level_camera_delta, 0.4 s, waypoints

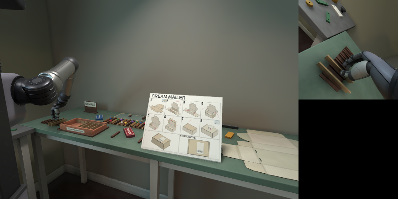R -680 366 1084, 0 100 0, -93 0 37, 11, tips 12 27 105, 20 51 105, 6 51 105, -9 34 55. Base. Camera 411, 0 20 98, 100 -1 0

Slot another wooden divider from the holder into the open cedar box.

R500520500500500500489t500508500i500492500m500493500r500500500 B500500500
